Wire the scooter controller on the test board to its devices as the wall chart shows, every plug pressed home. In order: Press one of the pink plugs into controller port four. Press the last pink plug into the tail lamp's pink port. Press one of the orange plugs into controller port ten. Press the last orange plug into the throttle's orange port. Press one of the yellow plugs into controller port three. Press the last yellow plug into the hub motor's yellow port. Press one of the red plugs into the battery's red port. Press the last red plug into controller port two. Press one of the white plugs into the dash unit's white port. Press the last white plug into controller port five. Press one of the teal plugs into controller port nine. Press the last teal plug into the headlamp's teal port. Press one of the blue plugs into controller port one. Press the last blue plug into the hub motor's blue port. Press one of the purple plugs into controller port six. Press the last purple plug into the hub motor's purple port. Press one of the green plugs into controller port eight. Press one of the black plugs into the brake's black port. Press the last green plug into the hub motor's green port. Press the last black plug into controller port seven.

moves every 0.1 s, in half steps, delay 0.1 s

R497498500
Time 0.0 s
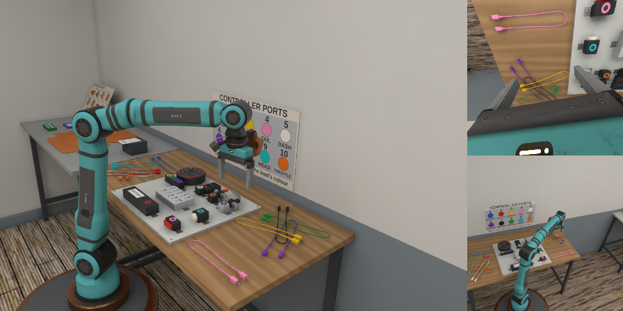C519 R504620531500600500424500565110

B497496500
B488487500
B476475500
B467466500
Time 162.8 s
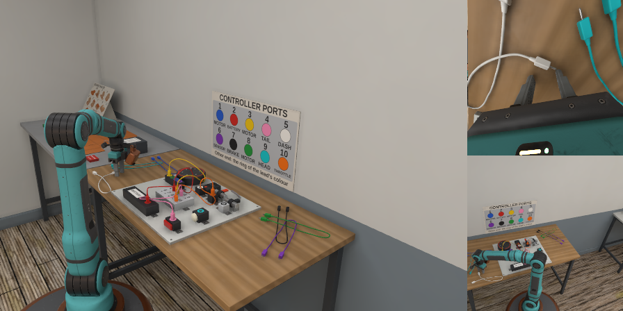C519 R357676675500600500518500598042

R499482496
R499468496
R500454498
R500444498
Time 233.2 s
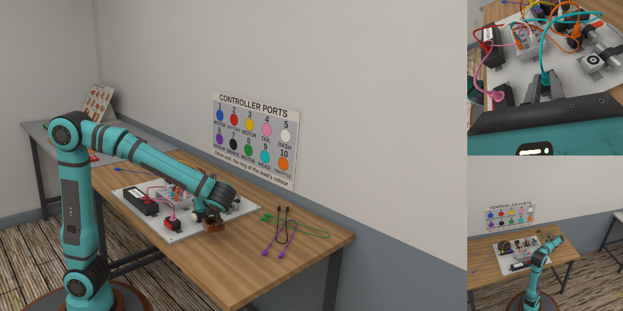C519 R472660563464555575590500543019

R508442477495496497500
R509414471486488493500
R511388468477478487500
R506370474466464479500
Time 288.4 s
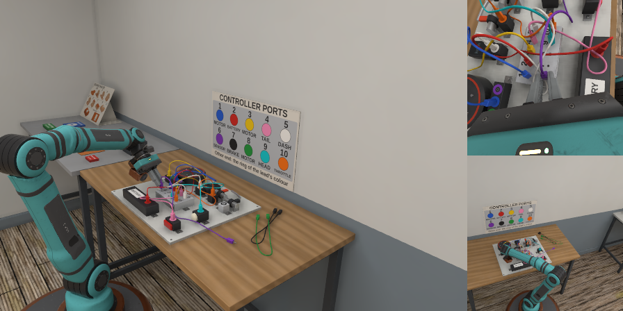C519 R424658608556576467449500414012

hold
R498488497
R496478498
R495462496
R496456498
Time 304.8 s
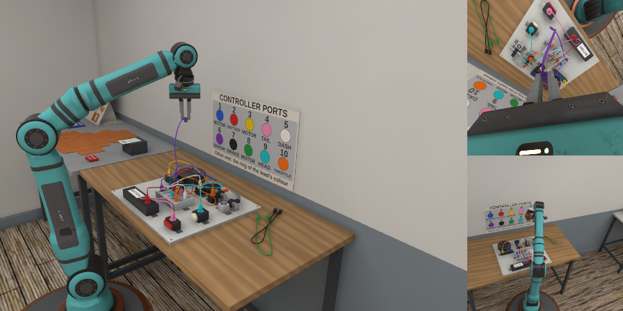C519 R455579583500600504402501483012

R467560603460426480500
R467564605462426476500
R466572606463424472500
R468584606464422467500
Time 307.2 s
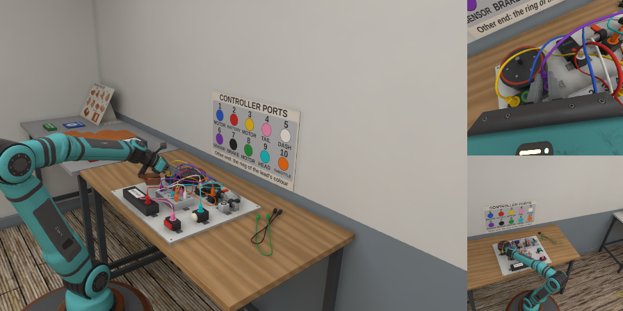C519 R441656636576555536543500410012

hold
hold
hold
R501498498
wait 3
R495502496
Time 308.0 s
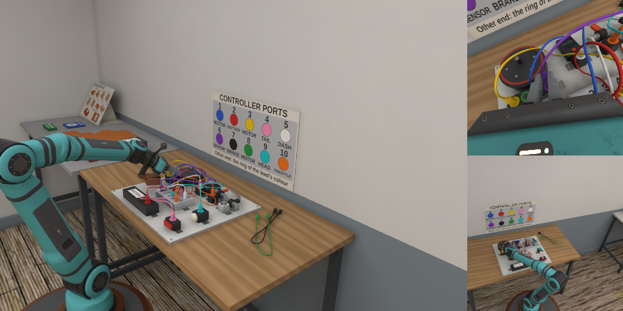C519 R441656636576555536543500410012

R492504494501500498500
R490510493
R490512493
R494514495
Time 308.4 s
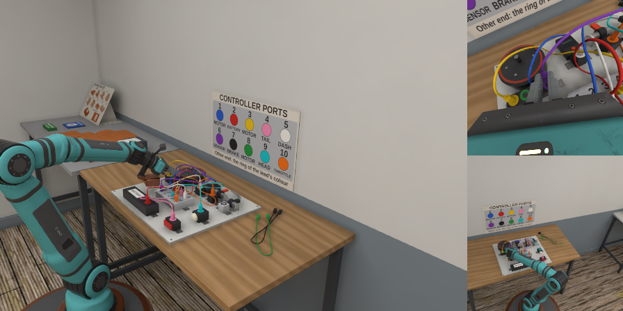C519 R440657635576554536543500410012

R497514496
hold
hold
hold
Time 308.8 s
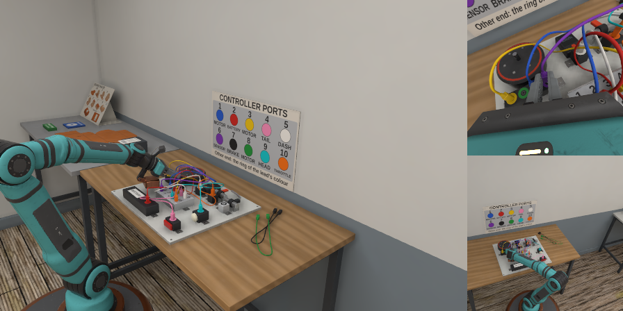C519 R440659635576554536543500410012

R499502497
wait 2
R499504497
R499510497
R498516499
R498520499
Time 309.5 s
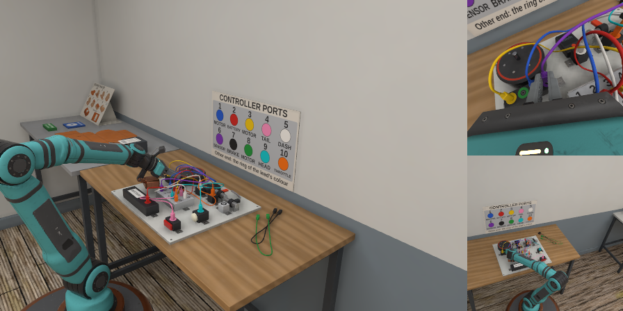C519 R440660635576554536543500410012

R498520499
R498522499
hold
hold
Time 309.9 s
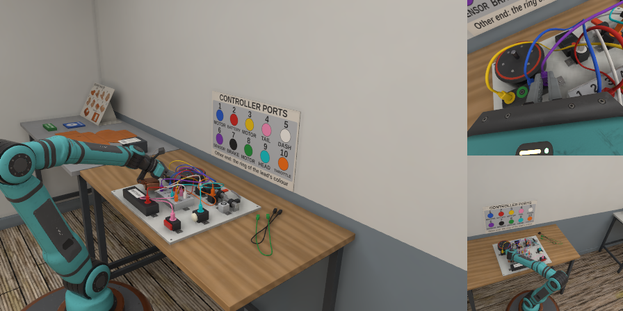C519 R440662635577553536543500410012

R499508497
R499504497
R498500499
R498496499
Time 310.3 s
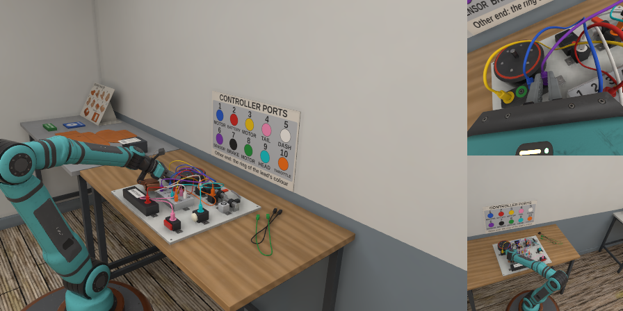C519 R440662635577553536543500410012

R498494499
hold
hold
hold
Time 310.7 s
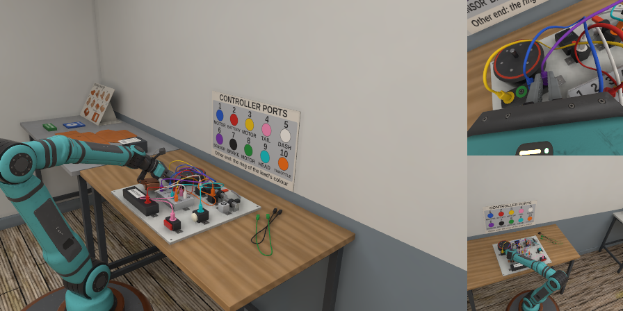C519 R440662635576554536543500410012

R499494497501500498510
R499494497501500498507
hold
R498498499
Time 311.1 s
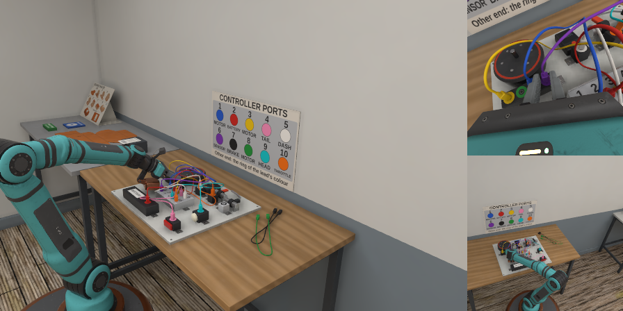C519 R440661635576554536543500410019

R498498499
R495490497
R489478495
R480454491498502504500
R474428485498506508500
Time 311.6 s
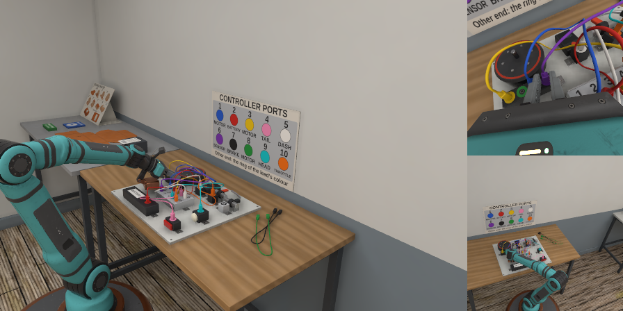C519 R439660635576554536543500410019

R470396484495514515500
R471370478492524523500
R484352476489536535500
R504348469487544542500
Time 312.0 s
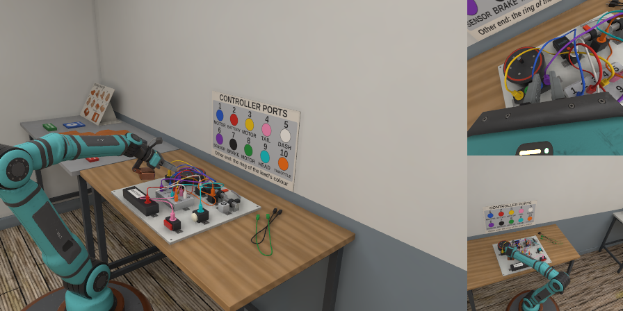C519 R435647632575559530537500407019

R532364456489550551500
R559388444489552553500
R583422430493552554500
R598450423497548550500
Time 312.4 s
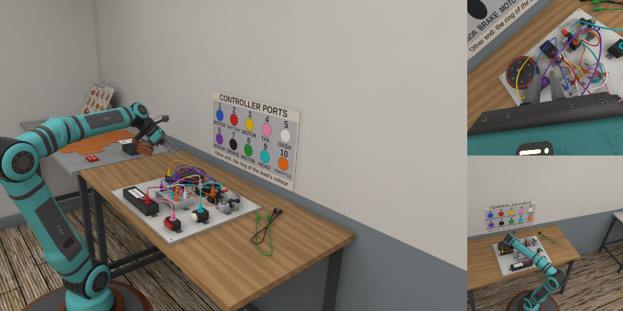C519 R438626627563577510514501401019

R607472416500548546500
R611486414503546544500
R614494411506546544500
R617498410508546543500
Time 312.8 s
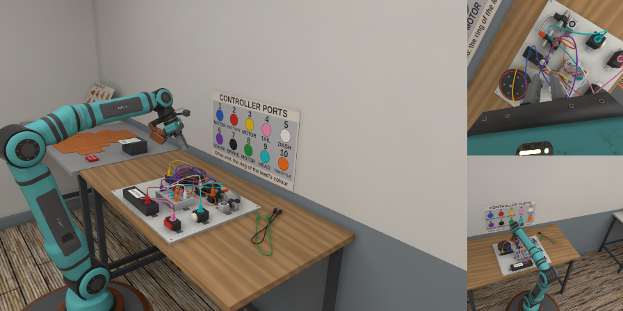C519 R453620615542591496490501401019

R621500408511546545500
R626500404514548544500
R630500402517550545500
R634502400520552546500
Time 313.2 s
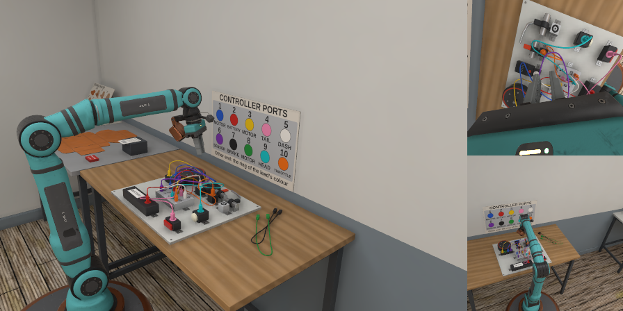C519 R473620601516599495464501407019

R636504396524552546500
R638514396529554544500
R635528398532554542500
R631548401535554539500
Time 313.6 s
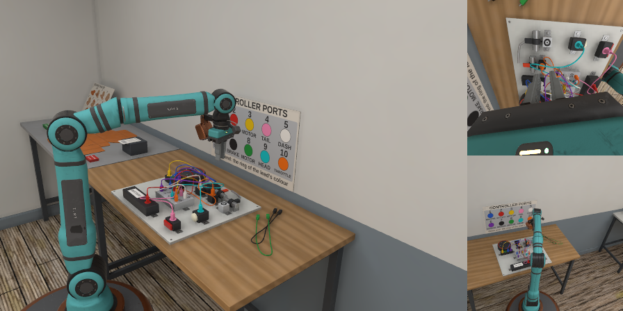C519 R491621588494600505443501418019

R625566406537554539500
R622580411541554535500
R618588413544554532500
R617592415544554528500
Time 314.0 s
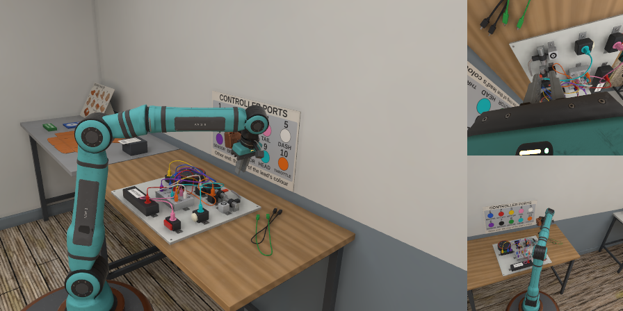C519 R511629574478594528422500438019

R617592415546554525500
R612588420546550520500
R605580427546548516500
R588570444538540512500
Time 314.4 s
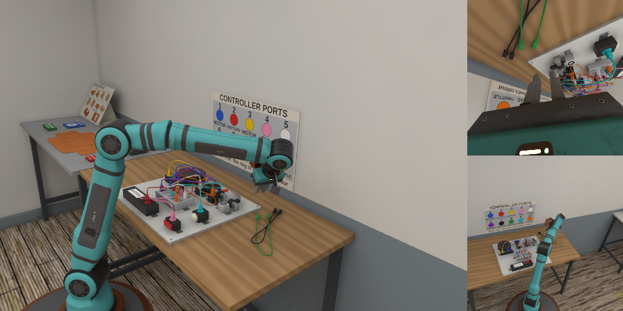C519 R529643561477580555408500462019

R568560462531532509500
R544550485520522504500
R521542505
R507536516
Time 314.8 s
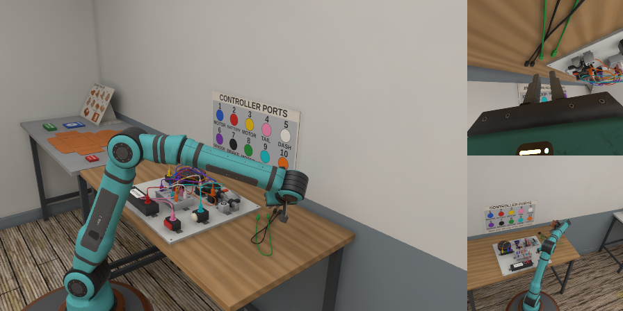C519 R542655554485567573402500480019

R498530520
R497522516
R496514511
R497506508
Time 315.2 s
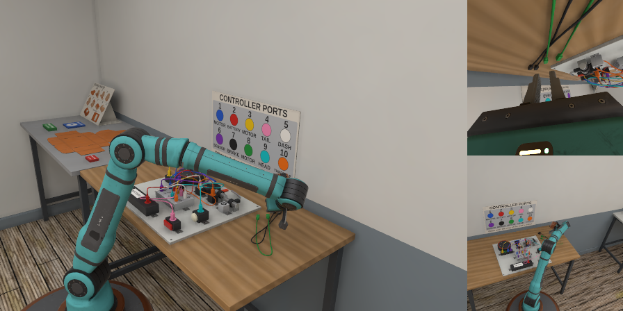C519 R542660557486566574402500482019

hold
hold
hold
R498498500
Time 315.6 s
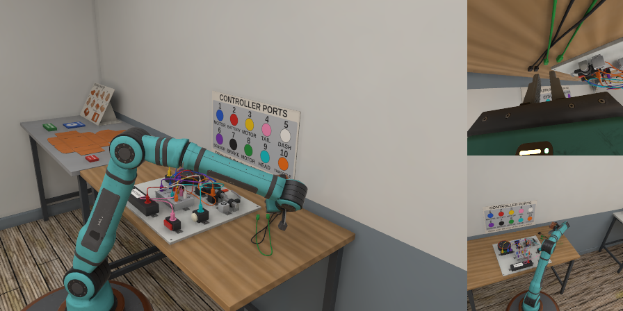C519 R542661558487566574402500482019

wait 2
R495496505500504500500
R490496512500510500500
R486500522498518500500
R481506529496526499500
R481516532494530499500
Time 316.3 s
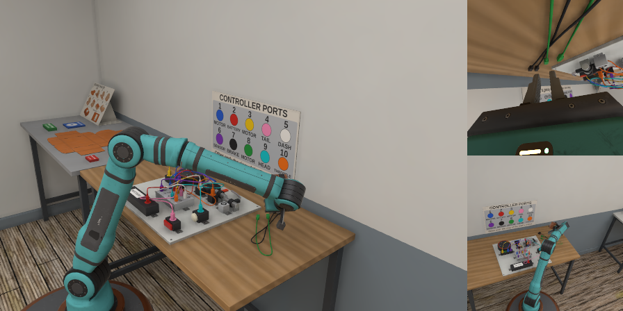C519 R542660559489566574401500486019

R480522532494530499500
R484526525496524500500
R487524520
R490520512
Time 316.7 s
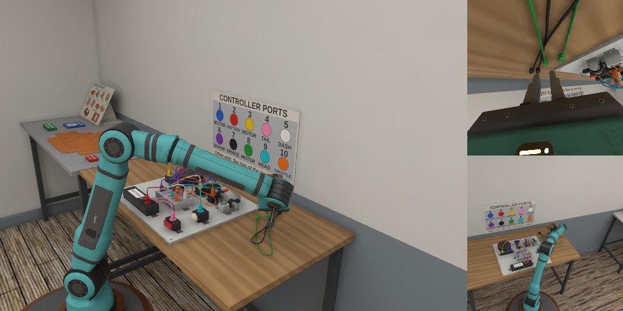C519 R539664564501568573400500502019

hold
R494506504
hold
hold
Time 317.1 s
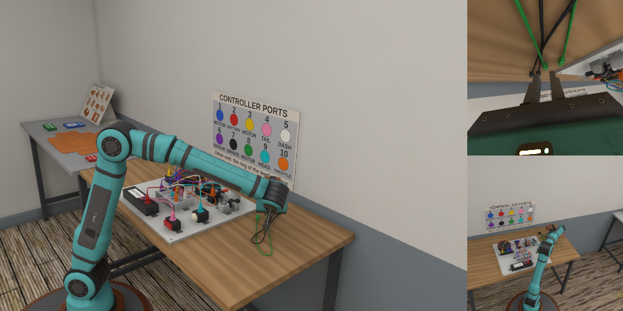C519 R538667566502568573400500504019

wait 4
R496496500
hold
hold
R498502508500500500508
R499512516
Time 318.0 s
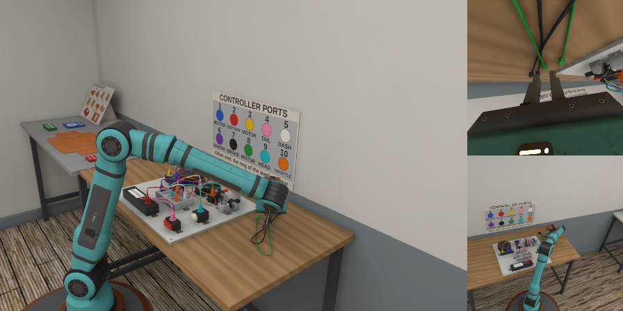C519 R538667566502568573400500504019

R499524530
R499532538
R499534540
R499532536
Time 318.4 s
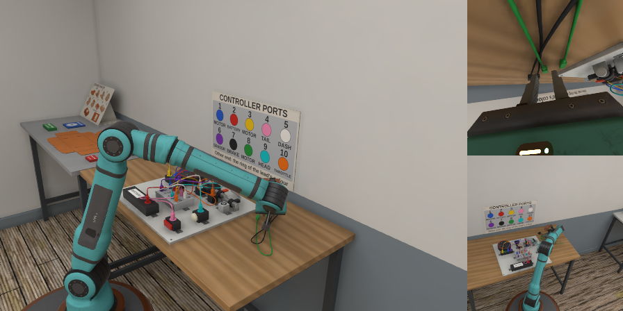C519 R538670570502568573400500503027

R499524528
R499516520
R498508512
hold
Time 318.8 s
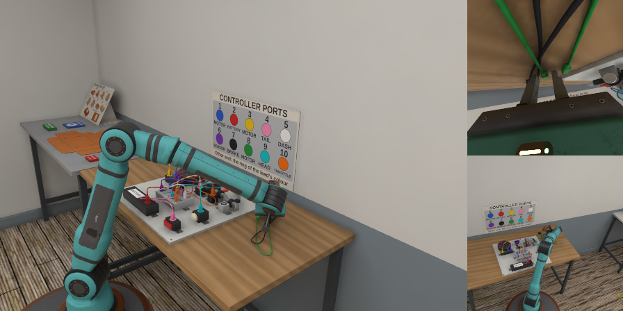C519 R538675574502568573400500504027

hold
hold
R498498500500500498473
hold
hold
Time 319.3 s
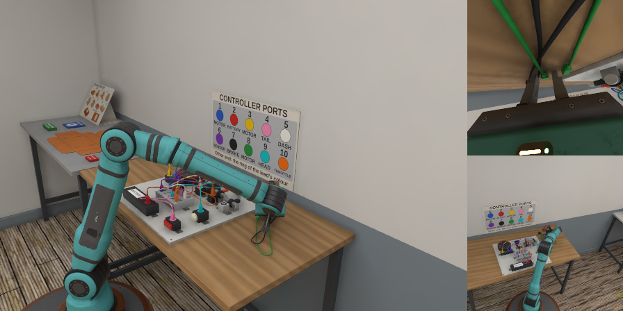C519 R538675575502568573400500504027

hold
hold
hold
hold
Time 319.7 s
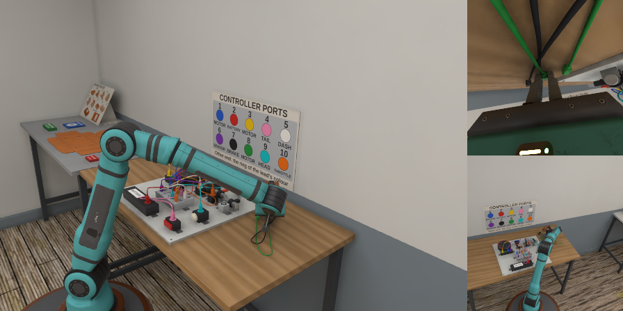C519 R538675575503568573400500503012

R496488498
R496476494498502500500
R493458476492502500500
R488442452482502501500
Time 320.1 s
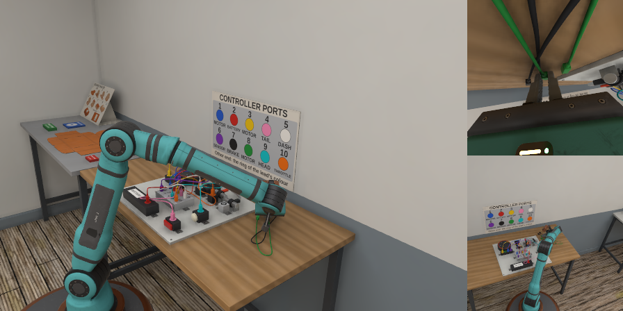C519 R538674574503569573400500503012

R481424417468500501500
R474414383456500502500
R469406353444500502500
R465404331436502502500
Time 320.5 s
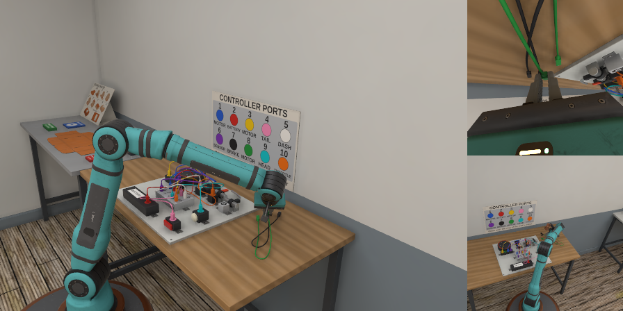C519 R536663562502579561400500503012

R461400321436502502500
R455398319438502502500
R445392324448502502500
R433386332460502501500
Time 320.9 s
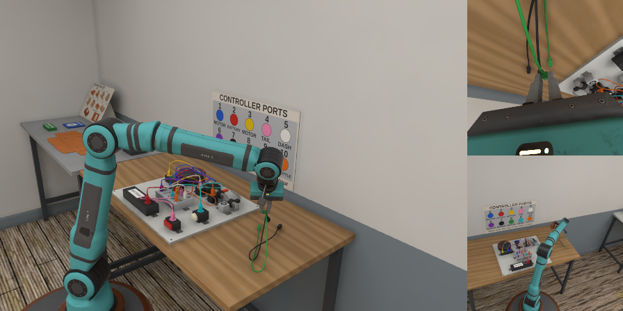C519 R529647533501595531400500503012

R421380342472502501500
R411374351
R407366363490500500500
R411360375
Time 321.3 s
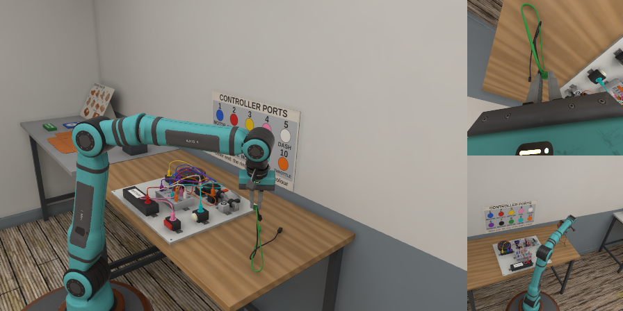C519 R519631513501598520400501504012

R422346397492500502500
R437332420488500502500
R452318446476496501500
R465310465466492501500
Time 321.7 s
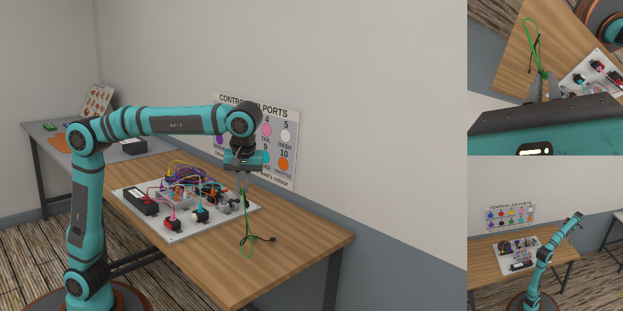C519 R508605496500599515400500503012

R473318479456484499500
R480332484452480499500
R482356486452474498500
R482378487454470497500
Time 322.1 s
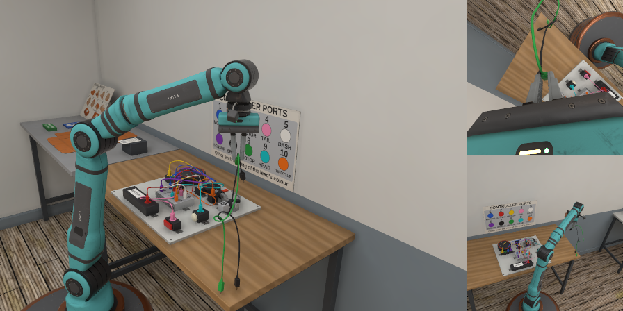C519 R504579493501600492400500494012

R483396489458470493500
R483408490464470494500
R483416489469470493500
R485424491473472493500
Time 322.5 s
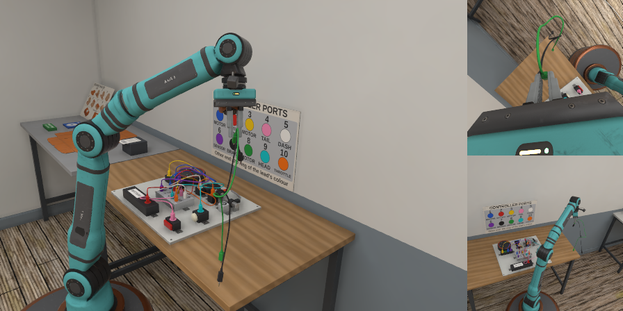C519 R502566491505597475402500480012

R489436495477474493500
R490446499479478492500
R492458504483482493500
R494466506486484493500
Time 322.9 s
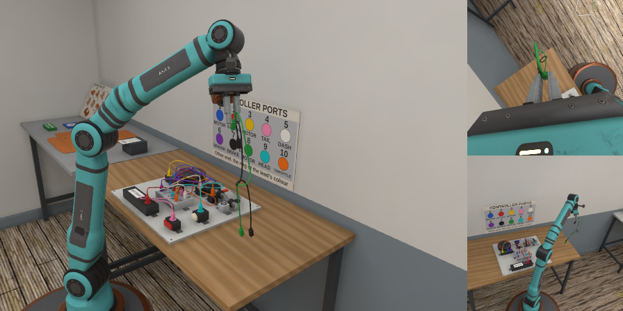C519 R501556491513592463406499465012

hold
R495486502
hold
hold
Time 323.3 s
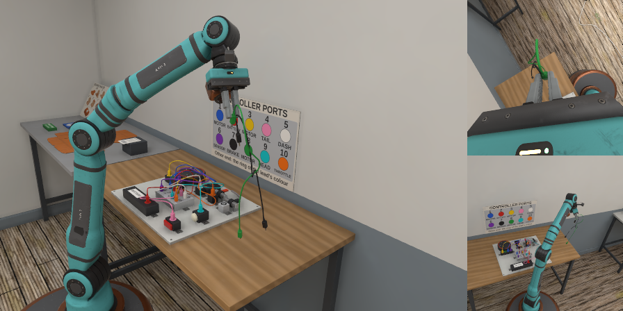C519 R501554491516590461408500461012

hold
hold
hold
hold
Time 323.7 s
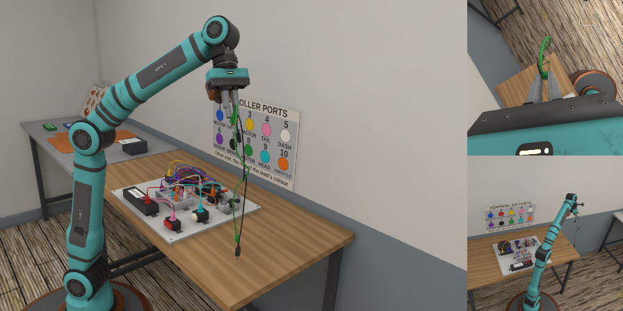C519 R501554491516590461408500461012

hold
hold
hold
hold
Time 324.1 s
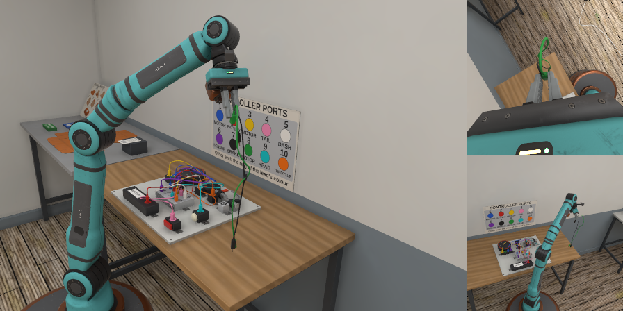C519 R501554491516590461408500461012

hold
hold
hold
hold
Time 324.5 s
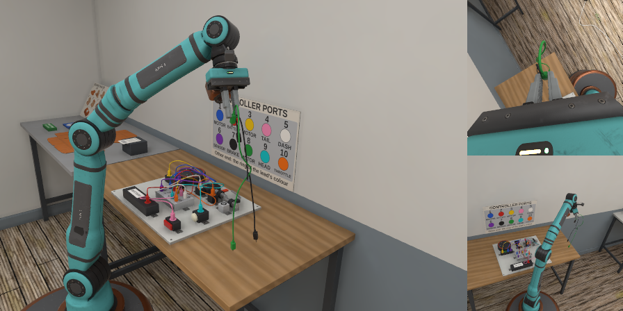C519 R501554491516590461408500461012

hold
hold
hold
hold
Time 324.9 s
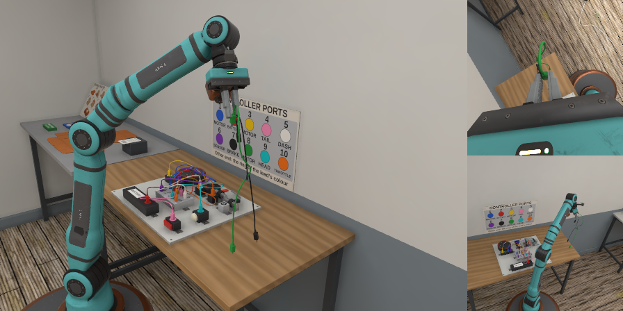C519 R501554491516590461408500461012

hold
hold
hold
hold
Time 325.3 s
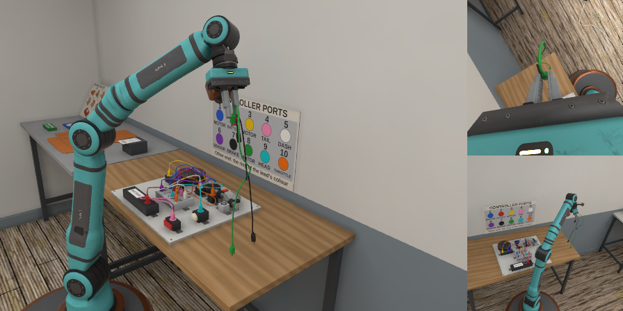C519 R501554491516590461408500461012

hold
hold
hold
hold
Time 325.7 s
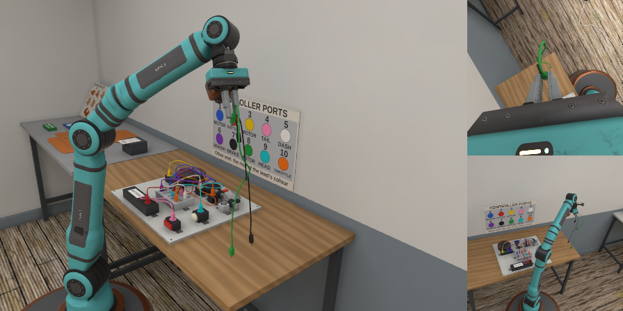C519 R501554491516590461408500461012

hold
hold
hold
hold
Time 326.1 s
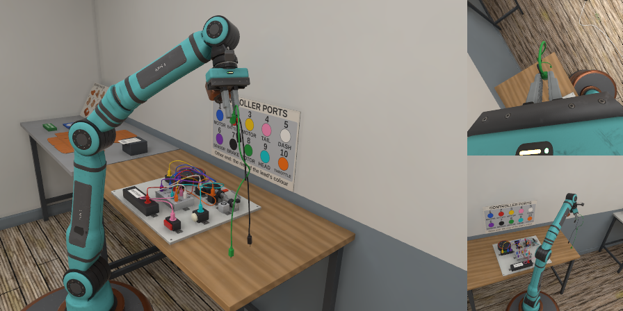C519 R501554491516590461408500461012

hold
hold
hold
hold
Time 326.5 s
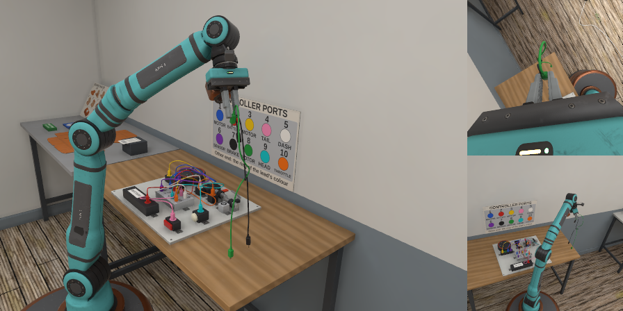C519 R501554491516590461408500461012

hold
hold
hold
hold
